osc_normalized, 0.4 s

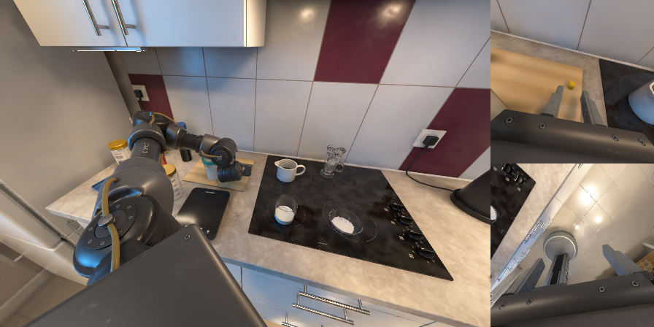R 409 -287 350, 0 0 -100, 0 -100 0, 110. L 501 550 50, 70 49 -52, 58 -82 0, 34. Base. Head 50 36. Camera 106 67 520, 52 62 -59, 77 -64 0

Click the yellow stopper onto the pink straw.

[0.000, 0.000, 0.000, 0.000, 0.000, 0.000, -1.00, 0.188, 0.132, -0.134, 0.000, 0.000, 0.000, 0.38, 0.000, 0.000, 0.000, 0.000, 0.000]
